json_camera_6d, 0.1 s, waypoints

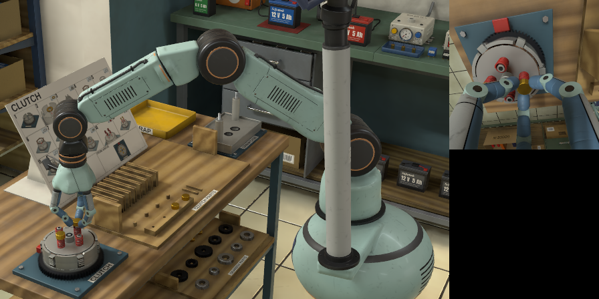R -339 161 1717, -3 89 45, 92 -15 36, 17, tips 0 -16 146, 15 7 146, -14 8 145. Base. Camera 1049, 3 -89 -46
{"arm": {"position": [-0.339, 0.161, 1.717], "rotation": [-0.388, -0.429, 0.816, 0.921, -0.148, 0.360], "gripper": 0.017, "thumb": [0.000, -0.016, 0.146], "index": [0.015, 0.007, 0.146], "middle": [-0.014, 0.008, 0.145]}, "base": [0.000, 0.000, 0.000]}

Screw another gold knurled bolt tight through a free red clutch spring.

{"arm": {"position": [-0.339, 0.159, 1.716], "rotation": [-0.652, -0.361, 0.666, 0.757, -0.273, 0.593], "gripper": 0.022, "thumb": [0.000, -0.018, 0.146], "index": [0.016, 0.009, 0.145], "middle": [-0.016, 0.009, 0.145]}, "base": [0.000, 0.000, -0.001]}
